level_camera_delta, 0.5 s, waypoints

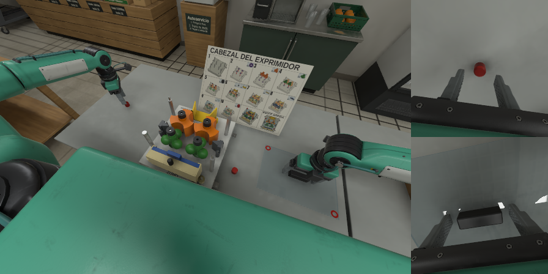R 364 548 174, 0 100 0, 92 0 -38, 98. L -429 514 571, 0 100 0, 36 0 -93, 52. Base. Camera 1386, 0 84 54, 100 0 0

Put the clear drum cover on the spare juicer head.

R499501500500500500462 L500500500 B500500500
